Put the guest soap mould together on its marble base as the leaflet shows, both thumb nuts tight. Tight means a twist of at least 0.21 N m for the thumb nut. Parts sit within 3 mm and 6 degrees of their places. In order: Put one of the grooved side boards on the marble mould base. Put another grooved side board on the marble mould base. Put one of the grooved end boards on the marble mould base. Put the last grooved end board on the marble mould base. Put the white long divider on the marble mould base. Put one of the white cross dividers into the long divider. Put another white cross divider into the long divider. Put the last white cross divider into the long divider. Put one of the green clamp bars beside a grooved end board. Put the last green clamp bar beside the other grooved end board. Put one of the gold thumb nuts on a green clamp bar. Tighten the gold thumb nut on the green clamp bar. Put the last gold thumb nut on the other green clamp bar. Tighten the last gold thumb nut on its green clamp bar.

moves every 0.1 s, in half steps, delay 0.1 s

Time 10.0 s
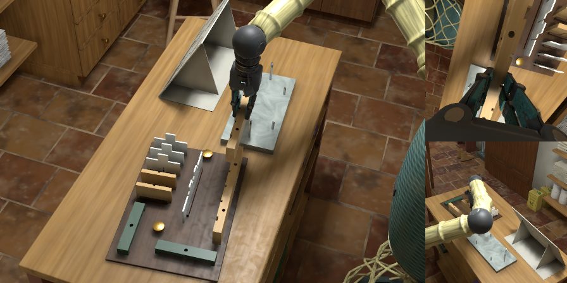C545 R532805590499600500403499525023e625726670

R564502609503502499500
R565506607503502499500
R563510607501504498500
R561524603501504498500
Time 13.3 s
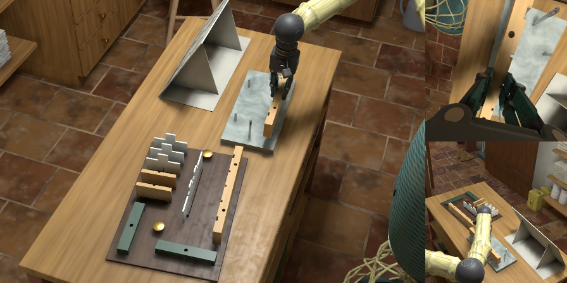C545 R561825628500600501404499530023e662748690

R501510498
R501508498
R501510498
R499514497e493506501
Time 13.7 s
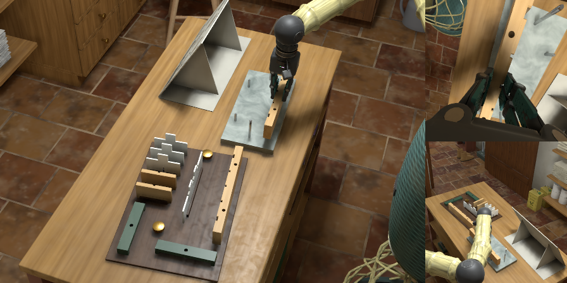C545 R561827628499600501404499530023e662749690

R498512499e495510502
R499508497
R499510497
R499510497
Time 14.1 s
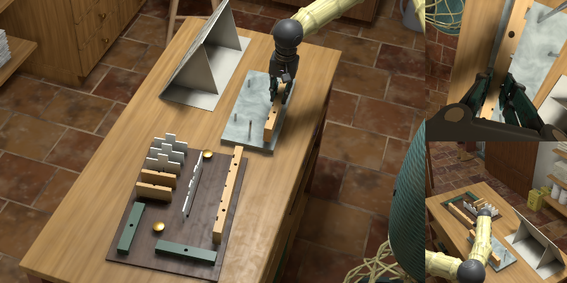C545 R561830628500600501404500529023e661750690

R499510497
R499510497
R499510497
R499508497
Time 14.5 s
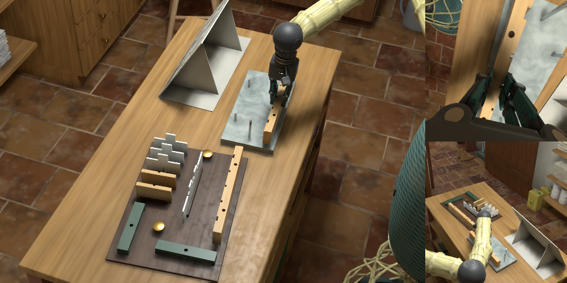C545 R561833628500600501404500530023e661751690

R499508497
R500510500
R500510500
R500506500
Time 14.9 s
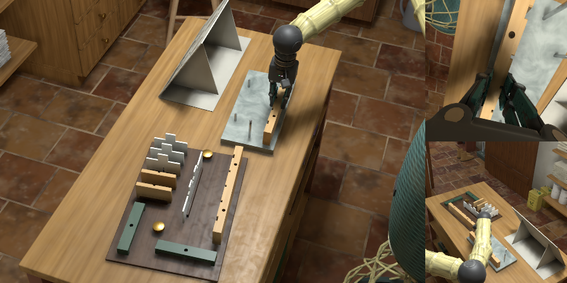C545 R561835628500600501404500530023e660751690

hold
hold
R500502500500500500510
R500502500500500500508
R499500497
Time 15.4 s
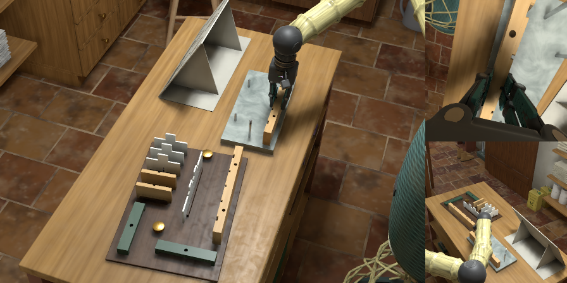C545 R561835628500600501404500530025e660752690

R499498497
hold
hold
hold
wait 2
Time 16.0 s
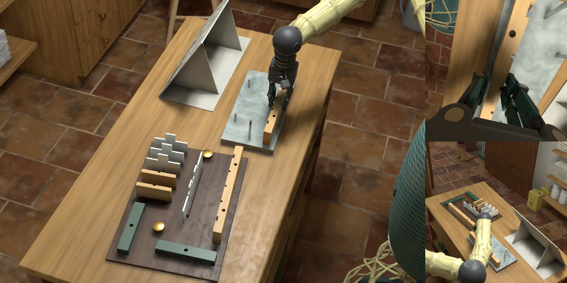C545 R561835628500600501404500530031e660751690

R500498500
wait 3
R501478498
R499450497
R497422489
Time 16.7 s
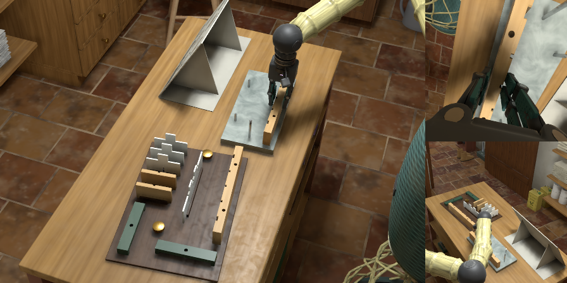C545 R561830628500600501404500529031e661750690

R489410474500498500506
R470428441
R453458409501498498500e412444469
R446480394
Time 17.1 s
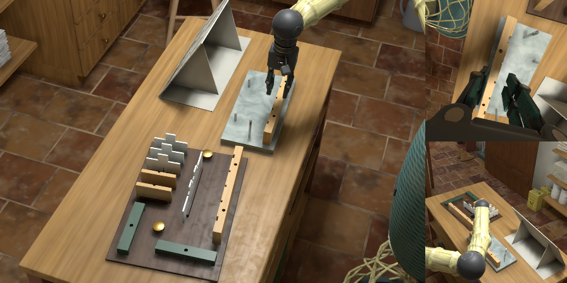C545 R555816616500600501404500528037e652740685

R446488389500498500500
R448494390
R446496389497496501500
R442500387497496501500
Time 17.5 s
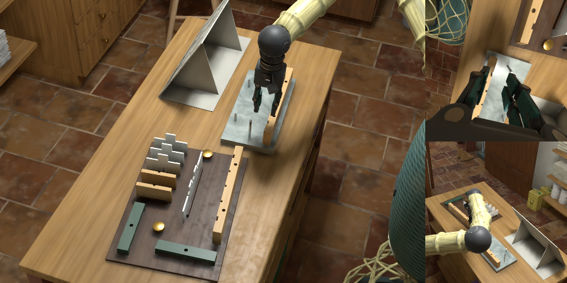C545 R544814592500600501404500527037e629728673

R444502388
R446502389497498501500
R446504389497496501500e402488429
R444508388e404494426
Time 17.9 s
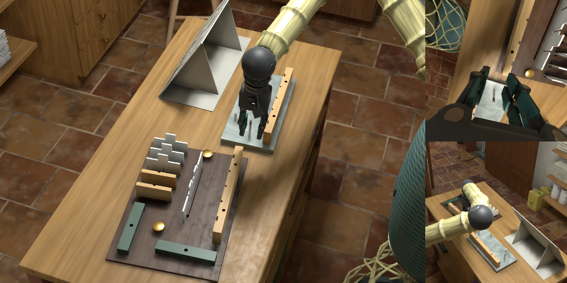C545 R534814571501600501403500525037e612723661

R445514391499498502500
R449522396499496502500
R453534402
R465548429
